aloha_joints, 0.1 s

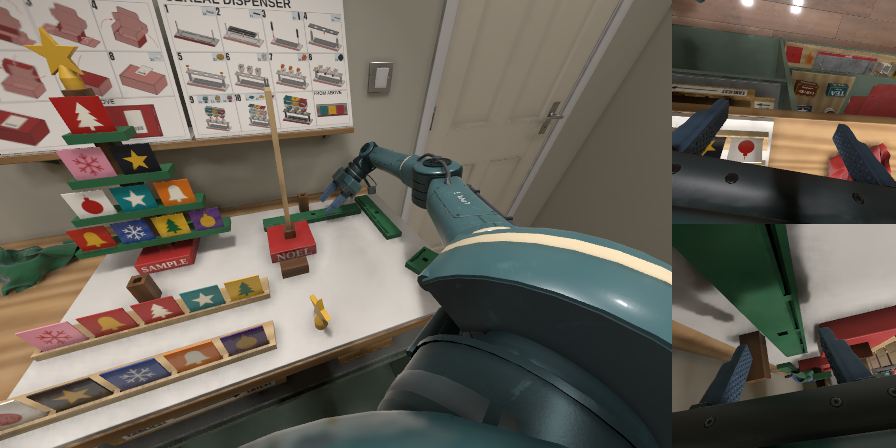R joints 83 55 -95 31 143 -83 -94, 571 -476 61, 31 65 -70, -90 45 2, 72. L joints 73 84 -54 136 91 -95 21, 342 314 145, 25 -1 -97, 49 86 12, 110. Torso joints 297. Base. Head -44 36. Camera 92 -60 441, 58 -56 -59, -69 -72 0
[1.266, 1.468, -0.942, 2.378, 1.590, -1.652, 0.366, 1.00, 1.457, 0.956, -1.655, 0.542, 2.494, -1.449, -1.636, 0.65, 0.297, 0.000, 0.000, 0.000, -0.765, 0.630]

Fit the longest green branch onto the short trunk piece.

[1.266, 1.469, -0.942, 2.378, 1.590, -1.652, 0.366, 1.00, 1.446, 0.930, -1.649, 0.504, 2.494, -1.469, -1.663, 0.65, 0.297, 0.000, 0.000, 0.000, -0.765, 0.631]
